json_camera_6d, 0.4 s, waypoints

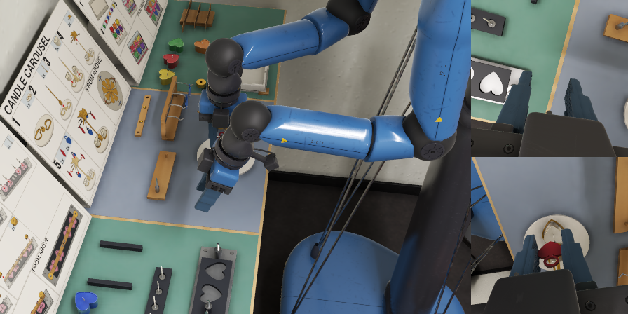R -29 -34 1455, -3 71 70, -99 -10 6, 28. L -63 78 1340, -41 64 66, 4 -71 71, 40. Base. Camera 1954, 3 -71 -70
{"right": {"position": [-0.029, -0.034, 1.455], "rotation": [-0.113, 0.692, -0.713, -0.993, -0.102, 0.058], "gripper": 0.028}, "left": {"position": [-0.063, 0.078, 1.340], "rotation": [-0.913, -0.311, -0.265, 0.035, -0.706, 0.707], "gripper": 0.040}, "base": [0.000, 0.000, 0.000]}

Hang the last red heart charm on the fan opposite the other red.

{"right": {"position": [-0.028, -0.036, 1.460], "rotation": [-0.114, 0.698, -0.707, -0.993, -0.103, 0.058], "gripper": 0.025}, "left": {"position": [-0.063, 0.078, 1.340], "rotation": [-0.913, -0.311, -0.265, 0.035, -0.706, 0.707], "gripper": 0.040}, "base": [0.000, 0.000, 0.000]}
